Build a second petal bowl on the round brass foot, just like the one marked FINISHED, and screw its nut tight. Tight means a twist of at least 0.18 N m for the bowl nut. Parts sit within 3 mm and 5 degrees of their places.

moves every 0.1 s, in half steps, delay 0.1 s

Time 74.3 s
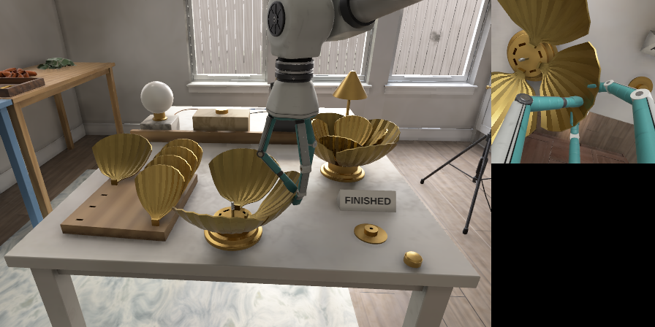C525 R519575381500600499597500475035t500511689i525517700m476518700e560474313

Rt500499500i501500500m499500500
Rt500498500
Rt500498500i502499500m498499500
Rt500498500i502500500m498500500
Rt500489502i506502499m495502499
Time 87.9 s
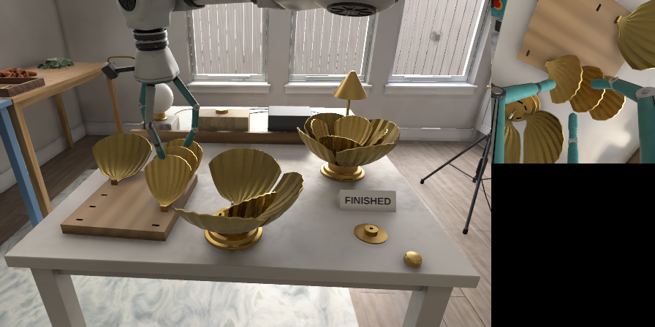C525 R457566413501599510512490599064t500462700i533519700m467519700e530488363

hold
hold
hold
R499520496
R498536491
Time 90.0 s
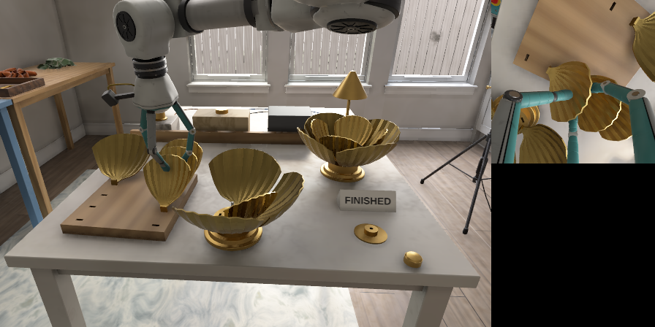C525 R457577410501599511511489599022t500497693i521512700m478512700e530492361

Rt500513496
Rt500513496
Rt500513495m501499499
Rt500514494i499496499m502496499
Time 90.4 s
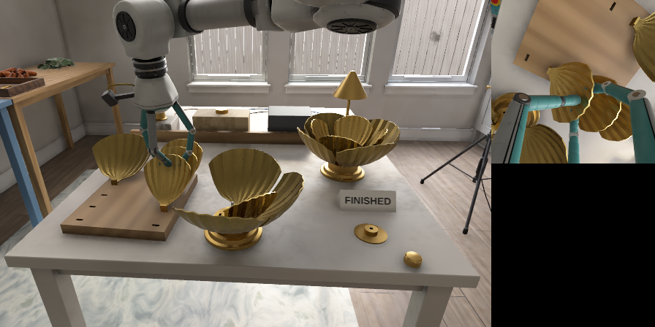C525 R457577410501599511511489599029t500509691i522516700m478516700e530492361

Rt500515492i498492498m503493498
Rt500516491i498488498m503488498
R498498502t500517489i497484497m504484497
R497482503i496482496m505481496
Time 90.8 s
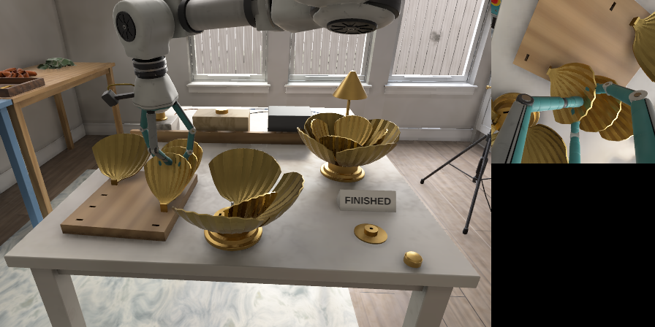C525 R457577410501599511511489599031t500511690i522516700m478516700e530492361

R501458504
R511432504500506500500
R527412500500514500500t500512496i498495500m502494500
R557408492498530500500t500512495i498492499m502492499
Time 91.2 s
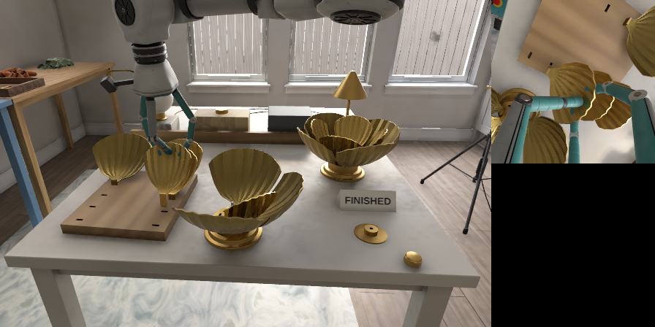C525 R459566410502599511514489598031t500511690i522515700m478515700e532488361

R588414482498546500500t500513495i497489499m503489499
R614436473498558498500t500515492i496484498m505485498e584446412
R629454470500566498500t500517490i495481497m506481496
R636478468500570498500i493480495m507480495
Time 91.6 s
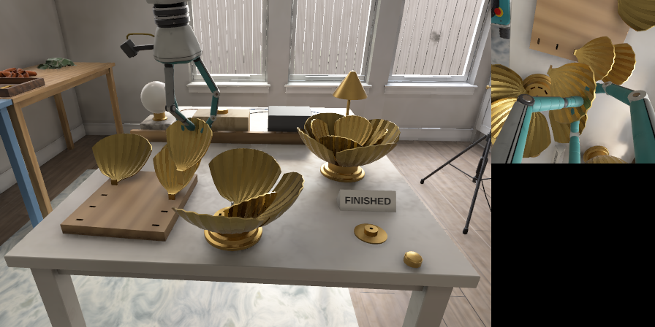C525 R477554406505599510543489589031t500511691i522516701m478516701e543480350

R638498466500572498500
R632524467503570497500
R619544470503564497500t500514493i499496499m501496499
R591560478503550497500t500516491i498494498m502494498
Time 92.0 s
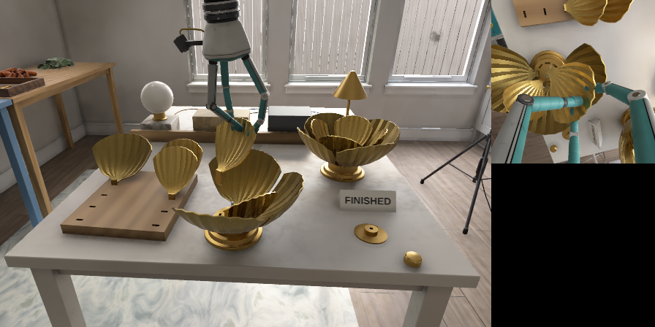C525 R500556399510599508576487564031t500511690i522516701m478515701e553477334

R564568487501534496500t500517489i497491496m503491496
R534560495500518498500t500517489i497485496m503486496
R515548499500508498500t500517489i495481496m505481496
R502528500i492479496m508480496
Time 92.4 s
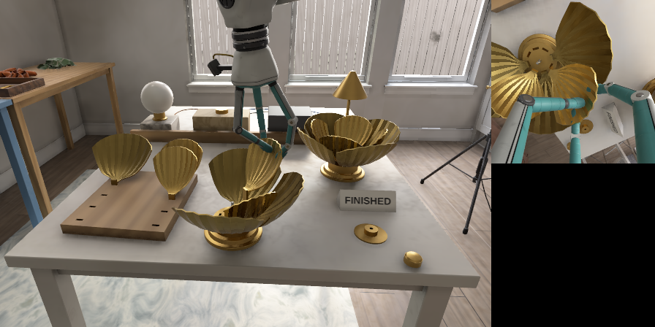C525 R509565397512599507585486551035t500514688i522518699m477518699e555478329

hold
hold
hold
hold
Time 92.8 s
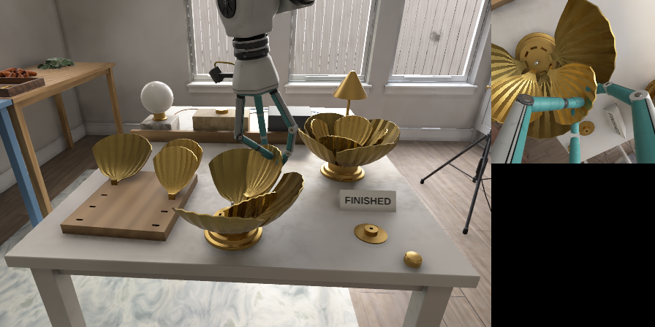C525 R509567397513599508585485551033t500513689i522517700m478517699e555478329

R497506503
R495512503502500500500
R495514503
R495514503
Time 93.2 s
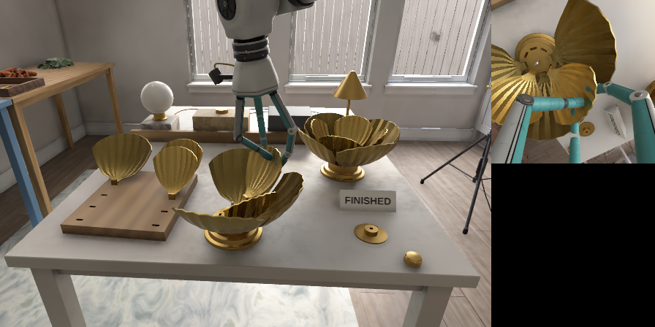C525 R509568397513599508585485551033t500513689i522516700m478516699e555479329

R497514503
R497516503
R498516502
R498516502
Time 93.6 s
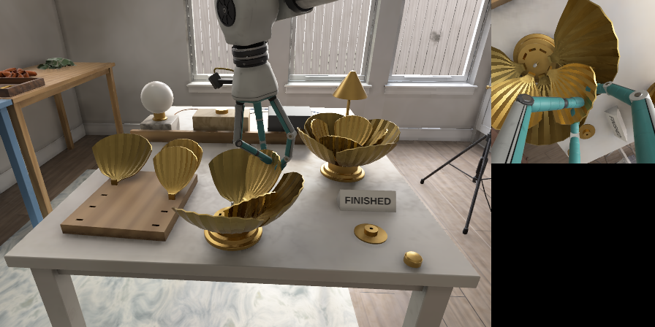C525 R509570397513599508585485551033t500513689i522516700m478516700e555479329

R498516502
R498516502
R496516501
R496516501
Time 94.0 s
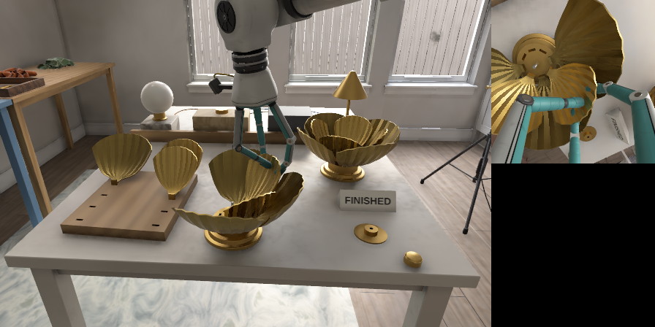C525 R508573397513599508585485551033t500513689i522516700m477516700e555480330

R498516502
R497514503
hold
hold
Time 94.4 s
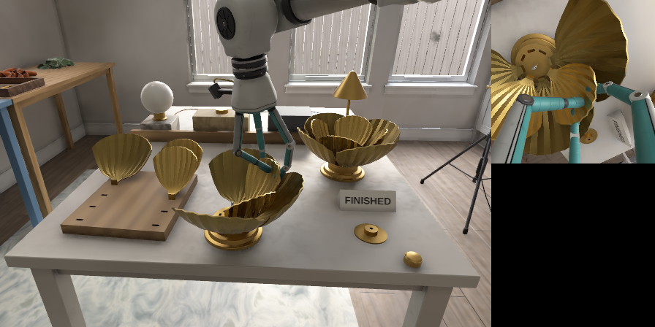C525 R508575397513599509585485551033t500513689i522516700m477516700e554481330

hold
Rt500507498i499497500m501497500
Rt500502499i500499500m500499500
R500502502t500499500i501500500m499500500
Rt500498500m499500500
Rt500498500i502500500m498500500
Rt500498500i503500500m498500500
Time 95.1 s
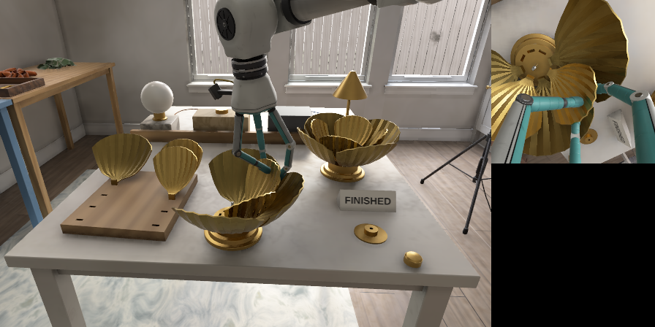C525 R508575397512599509585485551034t500511689i524518700m476518700e554481330

Rt500487503i506502499m494502499
Rt500468507i510503499m489503499
Rt500462508i513505499m486505499
Rt500468506i513505500m487505500
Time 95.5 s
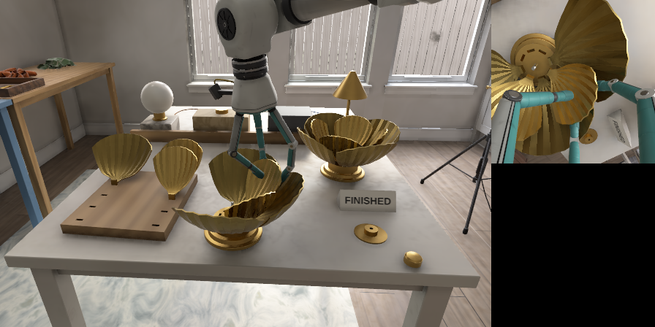C525 R508575397512599508585485551056t500479696i534521699m465521699e554481330

Rt500483503i507503500m493503500
Rt500492501i502500500m499500500
Ri498498500m502498500
R499504504i497498500m503498500
R503498507t500499500i496498500m504498500
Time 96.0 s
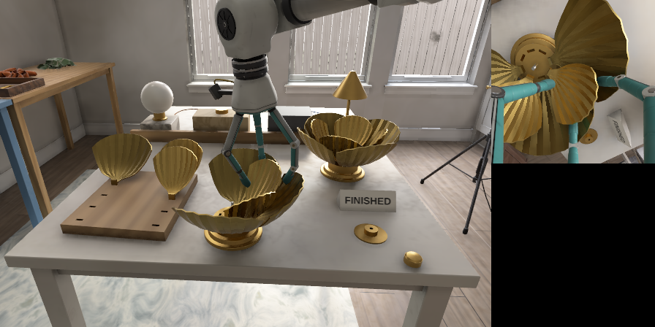C525 R508575397512599508585485551075t500461699i540523699m460523699e554481330

R512482511i496498500m504498500
R519460516i496498500m504498500
R519442525
R509434535498494500500i499499500
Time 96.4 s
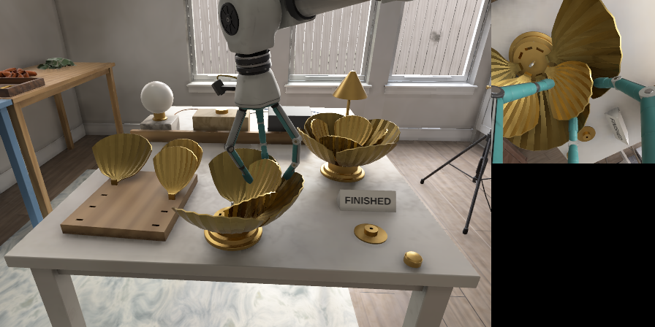C525 R511571398513599508585485551069t500460699i535521699m464521699e555479329

R477438550496486499500
R439446565494476501500e479492549
R399460579491468502500
R373474585489462502500
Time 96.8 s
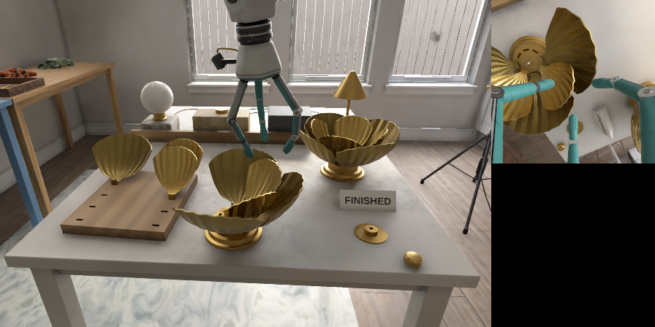C525 R506560407511599507580486559068t500460699i535520699m465520699e550478339

R359488586489460502500
R353496585491460504500
R351502583493460505500
R352506579493460505500
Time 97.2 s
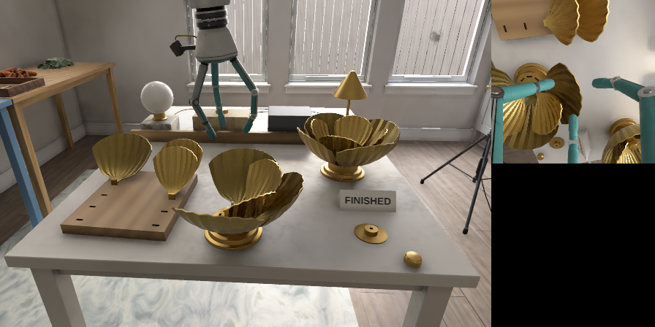C525 R483557421508600503564492576068t500460699i535520699m465520699e534482360

R351512576493458505500
R351514576493460505500
R351518576494460507500
R351522576494460507500
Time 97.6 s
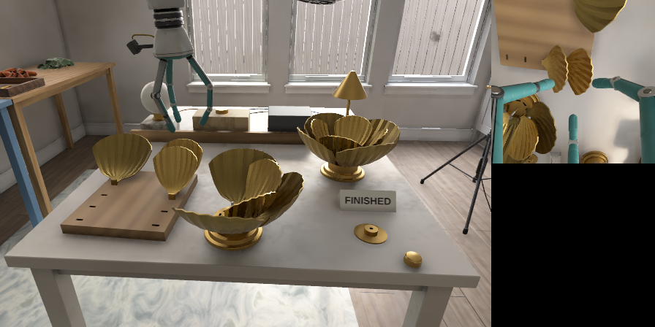C525 R457559434505600499544498590068t500460699i535520699m465520699e512485377

R353526573496460507500
R360530570497464505500
R376532562499468506500
R399532550499474506500
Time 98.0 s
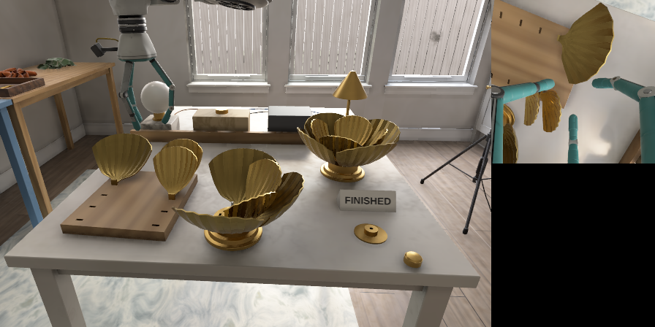C525 R432563445501600496522503597068t500460699i535520699m465520699e487486386

R431530536499482504500
R458526524500490502500
R479520514
R492512509502498500500
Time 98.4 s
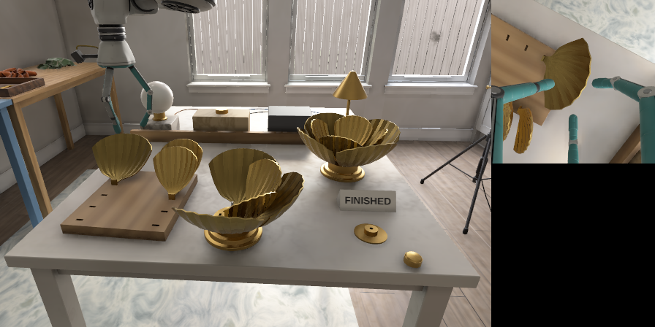C525 R420567451500600495512505599068t500460699i535520699m465520699e475487388

hold
hold
hold
R496522499
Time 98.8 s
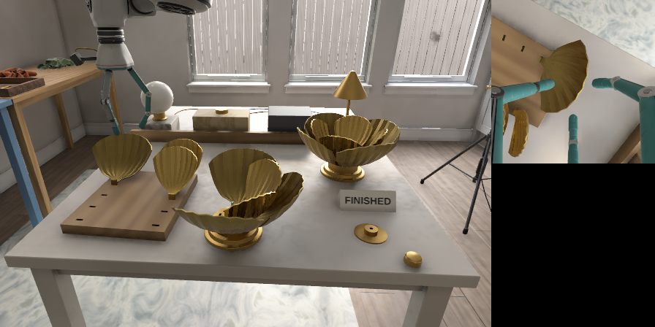C525 R420568451499600496511504599068t500460699i535520699m465520699e475488388

R495538493
R496552489
R496550489
R495540493
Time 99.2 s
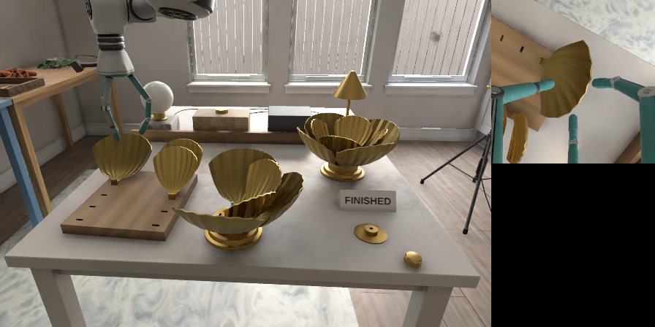C525 R420573449500600496511504599068t500460699i535520699m465520699e476491387

R495530495
hold
R496510501
hold
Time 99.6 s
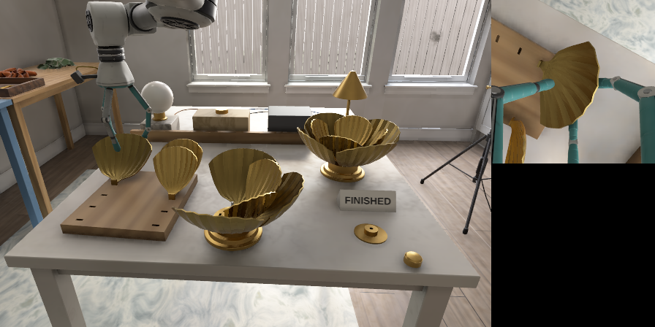C525 R420578448499600496511504599068t500460699i535520699m465520699e476493386

hold
Rt500510501i488493500m512493500
Rt500517498
Rt500520496
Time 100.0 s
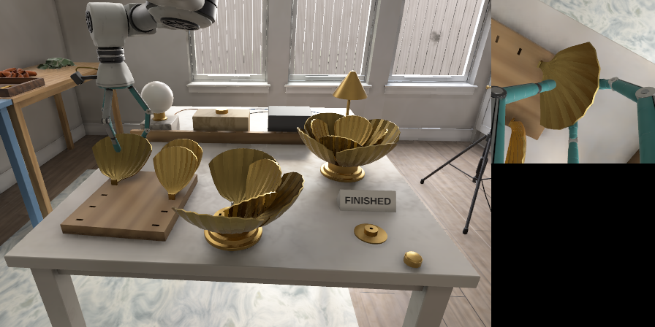C525 R420578448499600496511504599048t500470699i526515700m474515700e476493386

Rt500520495i496498500
Rt500517496
Rt500515496
Rt500514496
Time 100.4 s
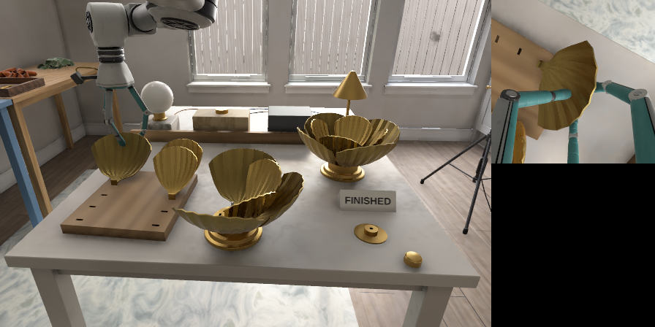C525 R420578448499600496511504599027t500495693i523514700m476514699e476493386

Rt500513497i500499500
Rt500512497
Rt500512496m501499500
Rt500514495i499498499m501497500
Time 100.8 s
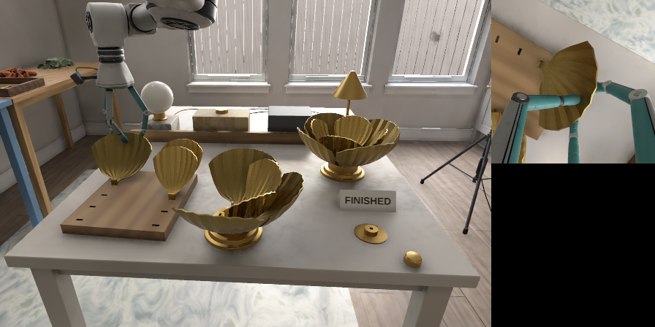C525 R420578448499600496511504599030t500507690i524515700m476516700e476493386

Rt500514493i499495498m502494499
Rt500515492i498492498m503490499
R497500505t500517490i497488498m504486498
R497480505t500517489i496484497m505483497
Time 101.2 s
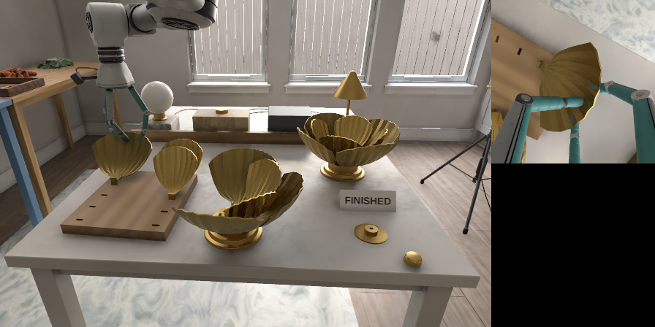C525 R420578448500600496511504599034t500511689i524517700m476517700e476493386

R499458504500504500500
R507436497500524500500
R515428487500550498500
R526428473499582496500
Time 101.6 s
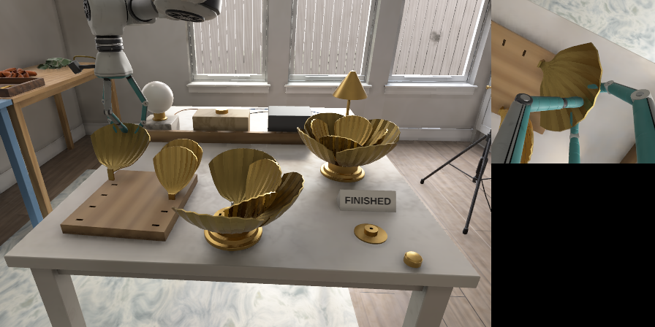C525 R421568447499600496523504597035t500512688i525517700m476517700e480489387

R534432464499606496500
R538440457499620496500t500512496i498496500m502495499
R541446453499626496500t500511496i496493500m503492498
R541452453499628496500t500512496i494489499m504488497
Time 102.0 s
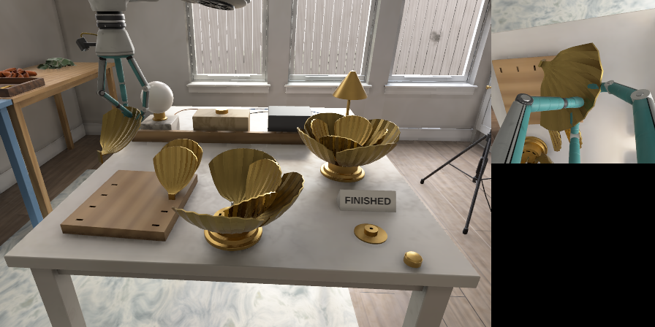C525 R427557440499600497578502563038t500513689i525519701m476519700e493486385

R541456453499628496500t500514493i492483497m504483496
R541460453499630496500t500516490i491479495m506481495
R538464455499630496500t500517489i491479495m508480495
R539468453498630498500
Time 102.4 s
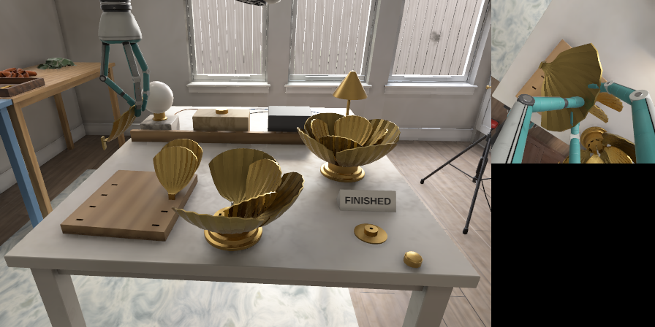C525 R435549431500600498600500491036t500512689i525517701m475518700e504485381

R539470453498628498500
R539474453498628498500e568512461
R539478453499630496500e566508461
R541482453499630496500e566512457
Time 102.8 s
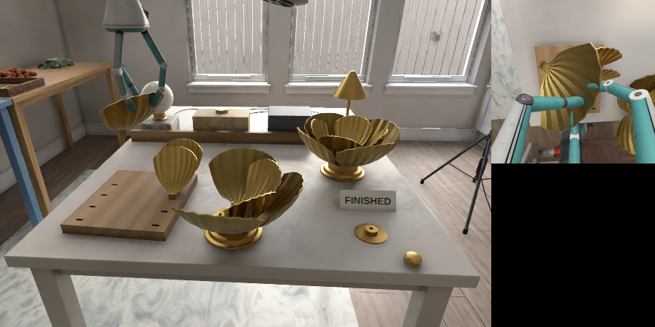C525 R442544422499600499566499425036t500512689i525517701m475517700e513486376

R541484453498630498500e565506457
R541488453498630498500e565504455
R541490453498630498500e567492453
R541496453498628498500e570480452
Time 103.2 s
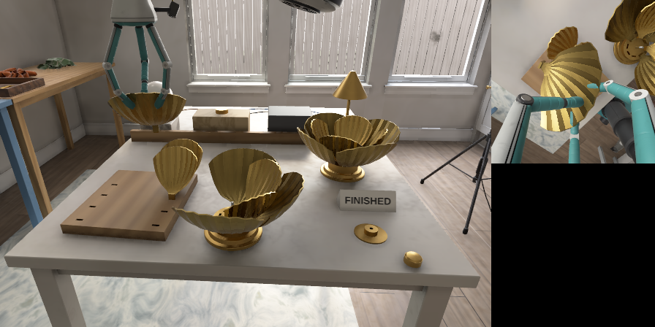C525 R450541414500600499494499400036t500512689i525517701m475517700e521487370

R541502453498628498500
R539510451498630498500
R539518451500630500500
R541530453500630498500
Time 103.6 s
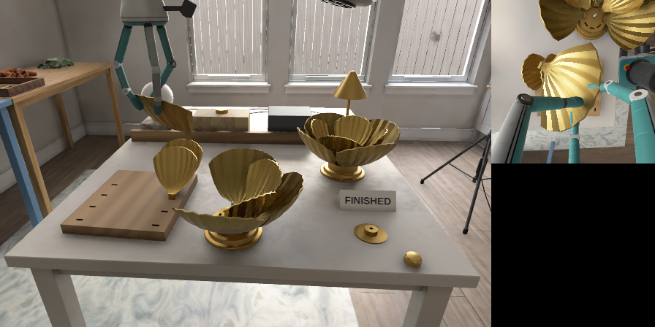C525 R457542405500600500426499432036t500512689i525517701m475517700e530486363

R541542453500628500500
R538566457498622500500
R533586460498610500500
R525598471498584500500
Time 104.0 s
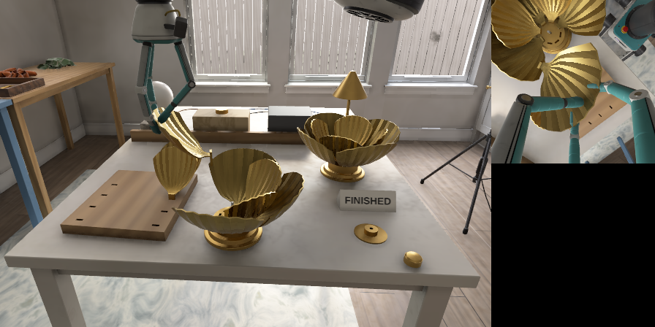C525 R464552397500600500400500498036t500512689i525517701m475517700e537490354

R514598481498556500500
R506580491500528500500
R502560498500512500500
R500532502
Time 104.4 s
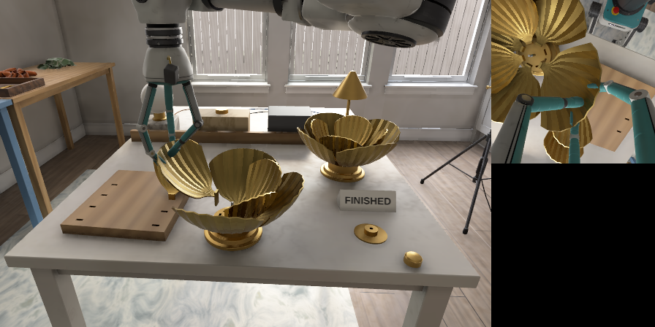C525 R466566394500600500403500523036t500512689i525517701m475517700e539495350

hold
R497506503
hold
hold
R497502503500500498500
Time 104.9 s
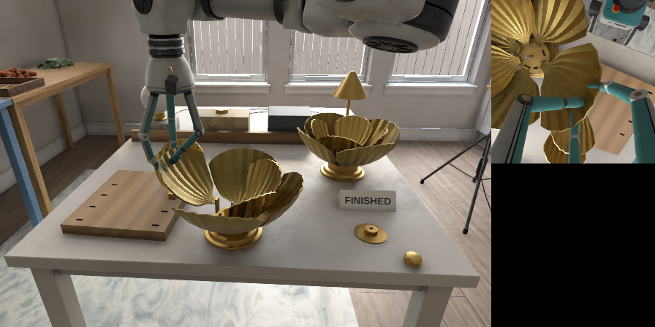C525 R466568394500600500403500524036t500512689i525517701m475517700e539496349

R498506502
R498510502503500497500
R498512502
R498512502
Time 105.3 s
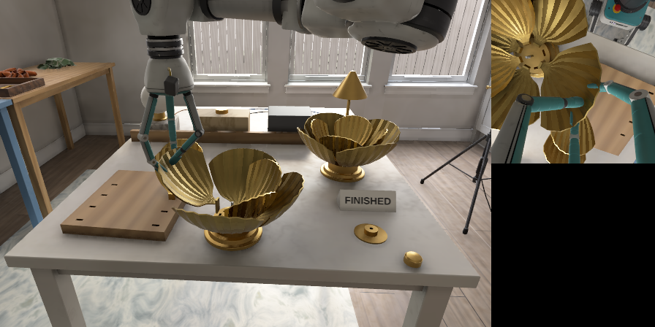C525 R466568394501600501403501524036t500512689i525517701m475517700e539497349

R498514502
R498516502
R500518502
R500518502
